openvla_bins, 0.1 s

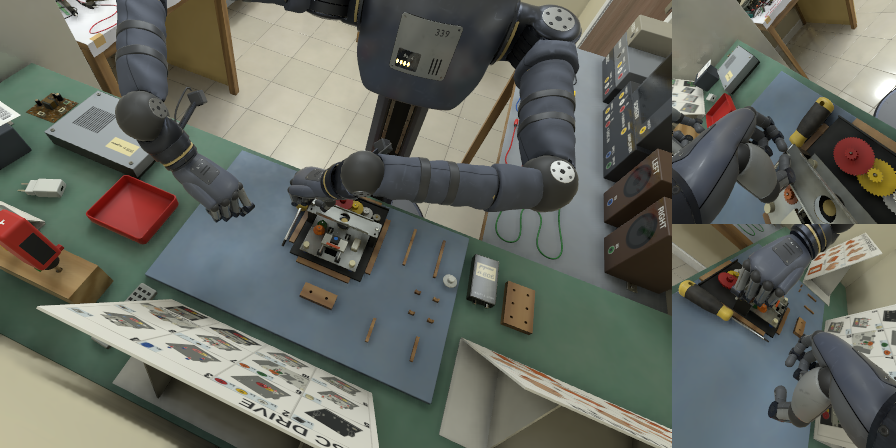R -212 -29 706, -10 54 84, 91 39 -14, 17, tips 17 25 107, 17 70 108, 6 43 74, -10 40 66, -21 39 60. L -50 -43 781, -10 54 84, 79 55 -26, 0, tips 18 -35 106, 19 -54 108, 7 -44 65, -10 -42 58, -21 -41 53. Camera 708, 10 -53 -84

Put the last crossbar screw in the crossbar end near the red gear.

128 128 128 128 128 128 45 128 128 128 128 128 128 128 128 128 128 128 128 128 128 128 128 128 128 128 128 128 1 128 128 128 128 128 128 128 128 128 128 128 128 128 128 128
